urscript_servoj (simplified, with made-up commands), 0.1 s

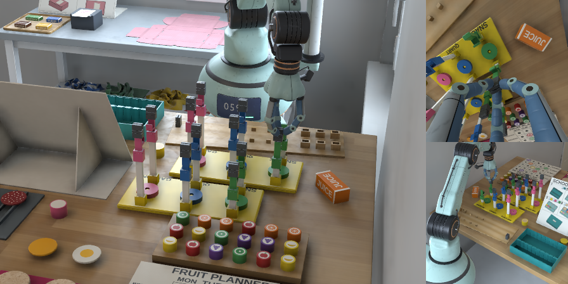R joints -19 40 64 -4 69 -8, 583 194 168, 1 -3 -100, 88 48 0, 13, tips 0 -16 145, 11 6 145, -13 7 146. Torso joints 291. Base. Camera 1990 338 862, -87 -19 -46, -22 98 1
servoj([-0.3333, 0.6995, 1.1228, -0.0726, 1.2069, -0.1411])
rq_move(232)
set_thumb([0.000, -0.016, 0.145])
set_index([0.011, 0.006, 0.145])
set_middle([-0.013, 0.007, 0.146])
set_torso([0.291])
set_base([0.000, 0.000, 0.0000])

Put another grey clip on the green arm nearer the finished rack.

servoj([-0.3330, 0.7034, 1.1331, -0.0730, 1.1918, -0.1402])
rq_move(255)
set_thumb([0.000, -0.008, 0.142])
set_index([0.003, 0.001, 0.140])
set_middle([-0.003, 0.000, 0.140])
set_base([0.000, 0.000, 0.0001])
